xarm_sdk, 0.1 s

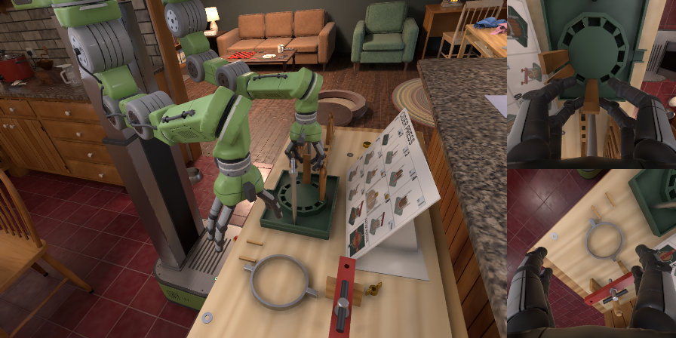R 509 -391 231, 0 0 -100, 60 80 0, 126, tips 18 -74 147, 18 74 147, -18 74 147, -18 -74 147. L 561 -27 151, 1 -1 -100, -100 -1 -1, 45, tips 18 31 147, 18 -30 146, -18 -17 148, -18 18 148. Base. Camera 716 -755 668, -35 74 -58, 93 35 -11
right.set_servo_cartesian([509.2, -391.2, 231.3, 179.9, -0.1, 143.3])
right.set_gripper_position(850)
right.move_thumb(18.4, -73.9, 146.7)
right.move_index(18.4, 73.7, 146.7)
right.move_middle(-18.4, 73.7, 146.7)
right.move_ring(-18.4, -73.7, 146.7)
left.set_servo_cartesian([560.6, -27.0, 151.0, -179.7, -0.3, -89.7])
left.set_gripper_position(304)
left.move_thumb(18.4, 31.3, 146.6)
left.move_index(18.4, -29.8, 146.5)
left.move_middle(-18.4, -17.0, 147.6)
left.move_ring(-18.4, 18.1, 147.7)
base.move(0.0, 0.0, 0.0)

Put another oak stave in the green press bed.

right.set_servo_cartesian([509.1, -391.2, 231.3, 180.0, -0.1, 143.3])
right.move_index(18.4, 73.6, 146.7)
right.move_middle(-18.4, 73.6, 146.7)
right.move_ring(-18.4, -73.6, 146.7)
left.set_servo_cartesian([560.8, -26.0, 139.4, -179.6, -0.3, -89.6])
left.set_gripper_position(311)
left.move_index(18.4, -31.5, 146.6)
left.move_middle(-18.4, -3.3, 143.0)
left.move_ring(-18.4, 4.0, 142.9)
base.move(-0.1, -0.2, 0.0)
